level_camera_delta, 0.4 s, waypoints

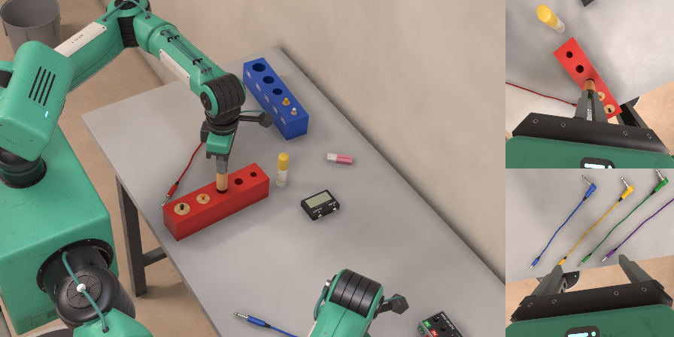R 197 1240 672, 0 100 0, 50 0 -87, 110. L -23 1260 1154, 0 100 -1, -18 -1 -98, 9. Base. Camera 2205, 3 74 67, 100 -4 0

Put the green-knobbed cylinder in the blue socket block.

R500500500500500500500 L528462569500500500491
